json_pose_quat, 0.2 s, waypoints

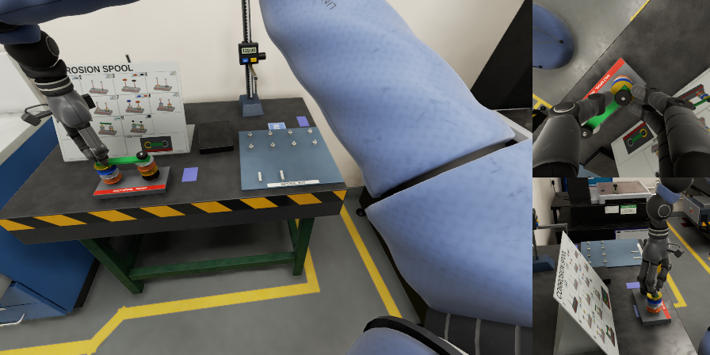R 778 194 128, 0 0 -100, 90 44 0, 26, tips 0 -24 177, 15 25 178, -15 24 177. Base. Camera 134 -33 531, 67 -27 -69, -38 -93 0
{"arm": {"position": [0.778, 0.194, 0.128], "rotation": [0.000, -0.529, -0.849, 0.000], "gripper": 0.026, "thumb": [0.000, -0.024, 0.177], "index": [0.015, 0.025, 0.178], "middle": [-0.015, 0.024, 0.177]}, "base": [0.000, 0.000, 0.000]}

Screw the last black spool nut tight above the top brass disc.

{"arm": {"position": [0.779, 0.193, 0.129], "rotation": [0.002, -0.327, -0.945, -0.001], "gripper": 0.028, "thumb": [0.000, -0.026, 0.177]}}
